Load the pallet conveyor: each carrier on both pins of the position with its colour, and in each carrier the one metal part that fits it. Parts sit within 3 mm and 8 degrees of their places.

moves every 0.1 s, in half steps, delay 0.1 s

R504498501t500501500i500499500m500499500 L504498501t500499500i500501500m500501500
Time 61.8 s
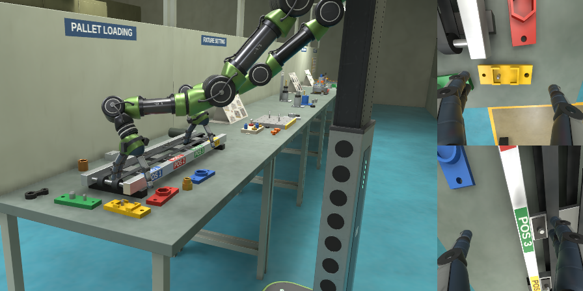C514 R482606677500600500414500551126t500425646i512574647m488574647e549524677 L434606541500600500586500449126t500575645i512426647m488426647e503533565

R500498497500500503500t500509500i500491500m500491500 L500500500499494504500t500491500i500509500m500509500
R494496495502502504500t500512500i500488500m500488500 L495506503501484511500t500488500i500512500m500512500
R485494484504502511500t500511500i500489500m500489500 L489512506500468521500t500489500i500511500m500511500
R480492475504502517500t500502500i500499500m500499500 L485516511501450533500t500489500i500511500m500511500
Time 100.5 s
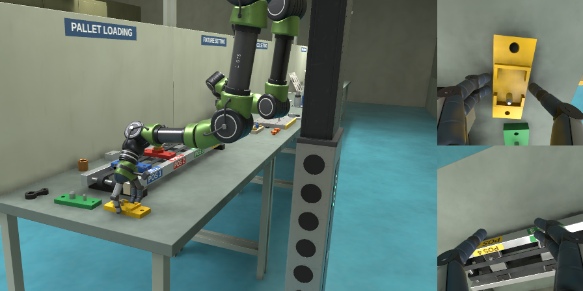C514 R509591698500600500443500418080t500451645i512548647m488548647e558552622 L430628539500600500457500410062t500539645i512460647m488461646e513552518

Li500505500m500505500
Lt500500501i500505500m500505500
Li500505500m500500501
Lt500494499m500504499
Lt500485497i500508499m500509499
Lt500480495i500512497m500514497
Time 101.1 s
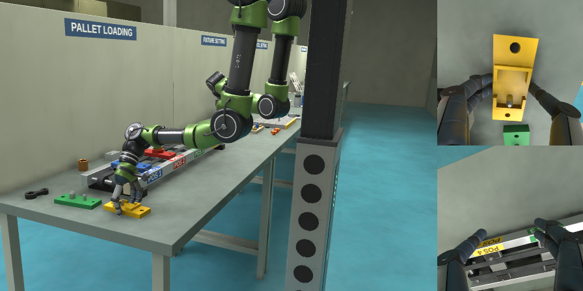C514 R509591698500600500443500418080t500451645i512548647m488548647e558552622 L429628539500600500457500410054t500536645i512465647m488465646e513552518

L501494498
L501488498t500481496i500514497m500515497
L501474498t500482496
L501456498
L492428503500494500500
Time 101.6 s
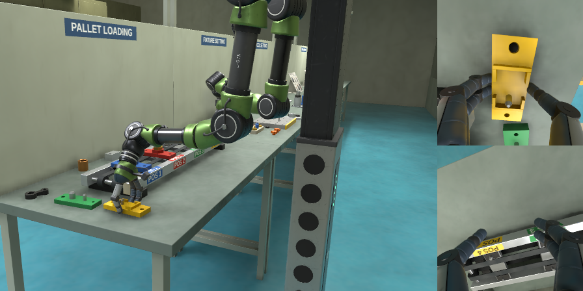C514 R509591698500600500443500418080t500451645i512548647m488548647e558552622 L429627539500600500457500410053t500535645i512465646m488465646e513552518

L478396510500486500500
L454380532503474500500
L429386558503462500500
L410406586507454501500
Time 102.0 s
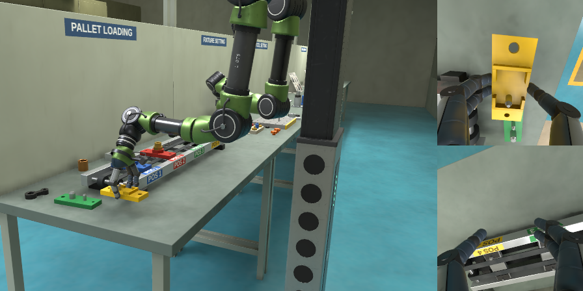C514 R509591698500600500443500418080t500451645i512548647m488548647e558552622 L426613540499600500463500407053t500535645i512465646m488465646e511552519

L400424606509450502500
L398434615516450506500
L401438618523450510500
L417444602529456512500
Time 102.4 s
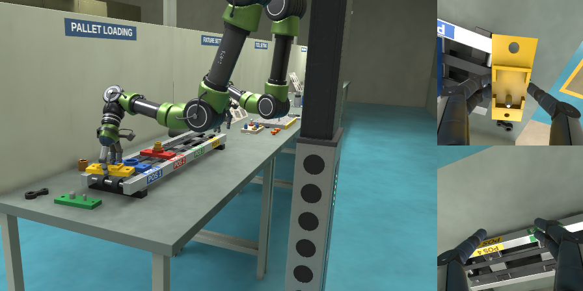C514 R509591698500600500443500418080t500451645i512548647m488548647e558552622 L413600554498600504486503401053t500535645i512465646m488465646e490546531

L436452580529466512500
L461468548523478510500
L479480524
L493492508
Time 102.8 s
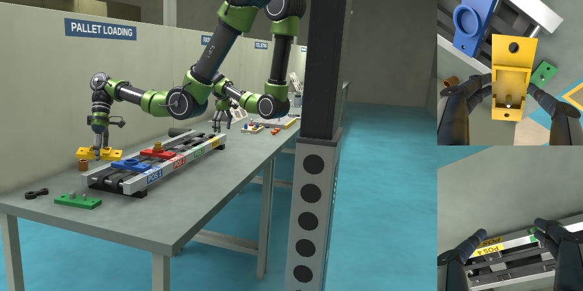C514 R509591698500600500443500418080t500451645i512548647m488548647e558552621 L398591572488598518511519402053t500535645i512465646m488465646e478540538

hold
hold
hold
B501496497
B502488491
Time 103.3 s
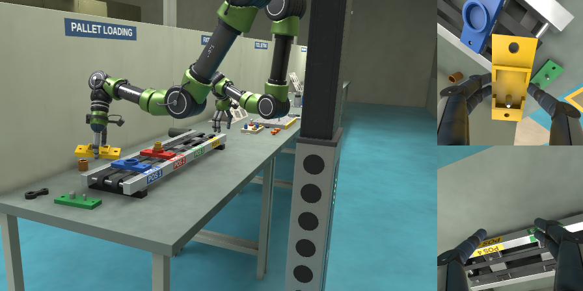C514 R509591698500600500443500418080t500451645i512548647m488548647e558552622 L397590573487597521512522403053t500535645i512465646m488465646e478539538

B503478484
B503469477
B504460471
B505453465
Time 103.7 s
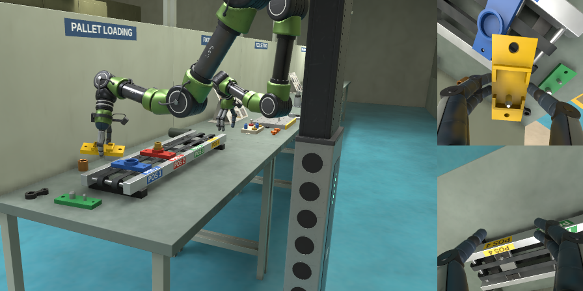C514 R516591706500600501440501420080t500451645i512548647m488548647e562552629 L399591586488597522508523403053t500535645i512465646m488465646e479539549

B506446461
B506441457
B506437453
B506434451
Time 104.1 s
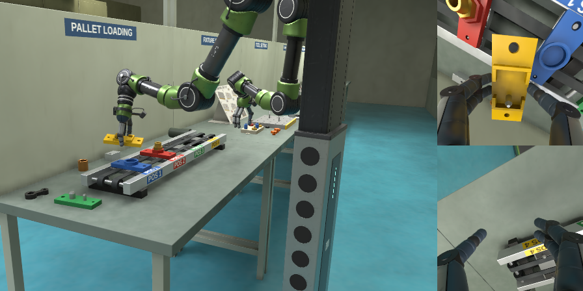C514 R539591731500600500432500427080t500451645i512548647m488548647e576552649 L410590625491597522498522403053t500535645i512465646m488465646e485539578

B507432449
B507431449
B506432449
B506434452
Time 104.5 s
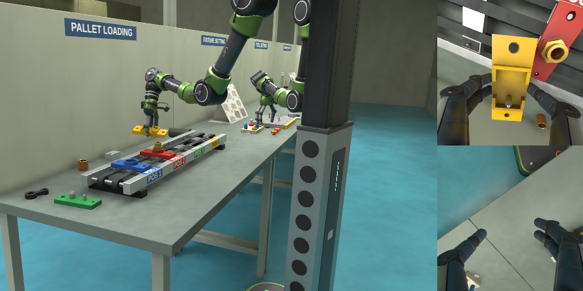C514 R573591759500600500422500437080t500451645i512548647m488548647e598552671 L429590672494597524484522404053t500535645i512465646m488465646e497539614

R501496496500500500500 B506438454
B506443457
R498496493 B505449461
B505455467
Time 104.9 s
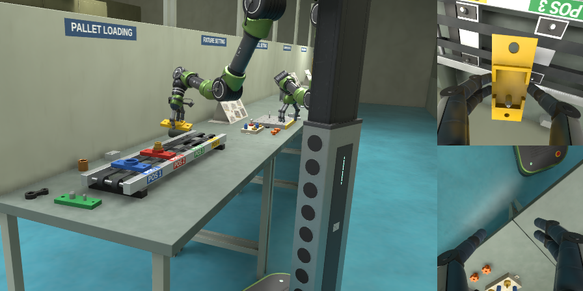C514 R608591780500600500414499448080t500451645i512548647m488548647e620552690 L454590713497597524471522407053t500535645i512465646m488465646e513539647

B504463473
B504471479
B503481485
B502490492
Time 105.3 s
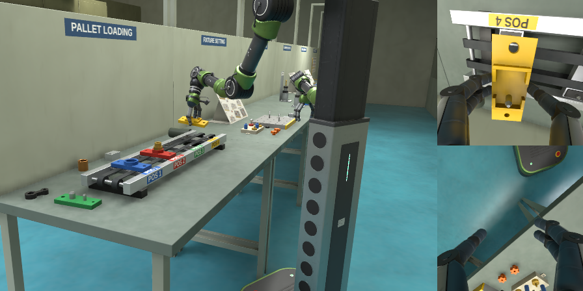C514 R630591791499600500411499455080t500451645i512548647m488548647e636552700 L472590737499597524463522410053t500535645i512465646m488465646e525539665

hold
hold
hold
hold
